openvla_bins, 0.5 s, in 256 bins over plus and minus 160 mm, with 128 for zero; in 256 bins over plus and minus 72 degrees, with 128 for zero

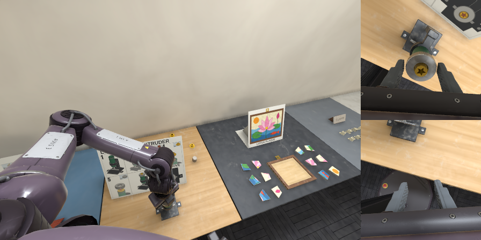R 94 465 493, -28 35 90, 81 -42 41, 46. L -61 346 580, 0 70 72, 75 -47 46, 58. Base. Head 14 45. Camera 822, 0 -71 -71

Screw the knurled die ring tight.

128 128 128 128 128 128 107 127 128 128 128 120 120 94 128 128 128 128 128
